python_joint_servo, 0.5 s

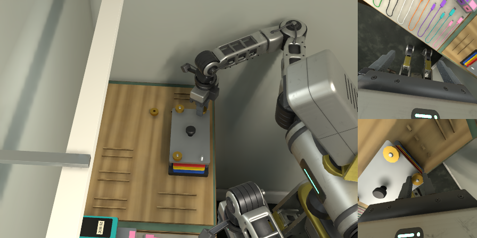R joints 83 120 -88 128 -90 85 -123, 206 -470 919, -1 0 -100, -75 -66 1, 27. L joints 109 30 -82 112 -68 100 -95, 347 75 1076, 0 0 -100, 0 -100 0, 110. Torso joints 383. Base. Camera 655 486 2103, -23 -60 -76, -95 31 4
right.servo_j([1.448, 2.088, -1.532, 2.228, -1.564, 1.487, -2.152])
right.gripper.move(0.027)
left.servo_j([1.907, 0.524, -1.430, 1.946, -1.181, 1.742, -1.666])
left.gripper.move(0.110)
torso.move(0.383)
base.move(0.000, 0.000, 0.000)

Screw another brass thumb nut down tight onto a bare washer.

right.servo_j([1.421, 2.088, -1.508, 2.229, -1.555, 1.482, -1.098])
right.gripper.move(0.000)
left.servo_j([1.910, 0.524, -1.428, 1.942, -1.177, 1.746, -1.667])
torso.move(0.381)
